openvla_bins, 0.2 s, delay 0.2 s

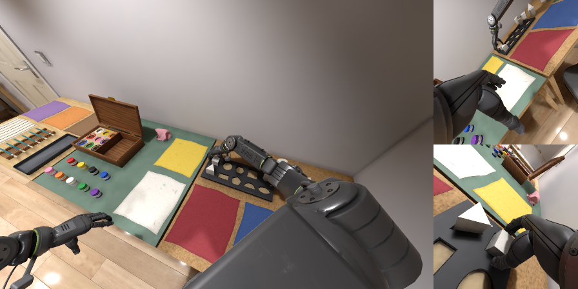R -6 92 851, 0 69 72, -93 -27 26, 53, tips 12 6 105, 20 72 105, 6 72 105, -9 34 54, -18 33 50. L -388 290 459, 0 69 72, -60 58 -55, 81, tips 13 10 103, 18 -89 104, 3 -90 105, -11 -90 102, -24 -88 86. Base. Camera 1495, 0 -69 -72

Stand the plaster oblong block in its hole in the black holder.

128 122 122 128 128 128 234 128 121 128 128 135 128 128 135 128 128 128 128 128 128 128 128 128 128 128 128 128 255 128 128 128 128 128 128 128 128 128 128 128 128 128 128 128 128 128 128
